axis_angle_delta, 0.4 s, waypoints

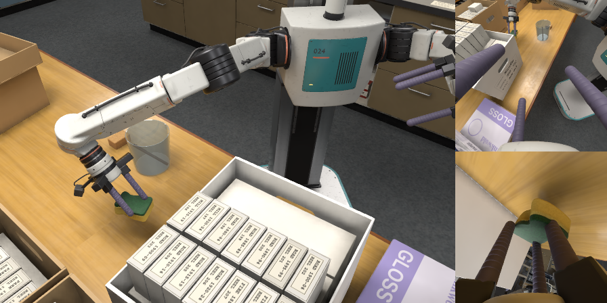R 539 -649 120, 31 50 -81, -43 -68 -59, 56. L 534 21 428, -21 -85 -48, -98 19 9, 116. Camera 1258 -449 919, -75 6 -66, 9 100 0

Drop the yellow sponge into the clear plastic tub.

right position: -7.9 0.6 5.0; rotation: -0.02 0.08 -1.00 15.8; gripper: 5.5
left position: 0.0 0.0 0.0; rotation: -0.51 -0.72 0.48 0.1
